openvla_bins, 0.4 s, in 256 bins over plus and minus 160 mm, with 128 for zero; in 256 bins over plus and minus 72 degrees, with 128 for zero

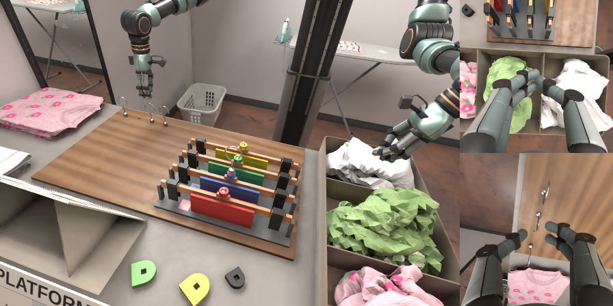R -310 -233 912, -6 76 65, -2 65 -76, 28, tips 0 -23 145, 12 22 147, -12 22 146. L 369 -1 582, -46 60 66, 28 -60 75, 0, tips 0 6 144, 12 -3 146, -12 -3 146. Base. Camera 1397, 6 -76 -64

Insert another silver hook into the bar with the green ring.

123 142 138 127 128 128 57 128 128 128 128 128 128 128 128 128 128 128 128 128 128 128 0 128 128 128 128 128 128 128 128 128 128 128 128
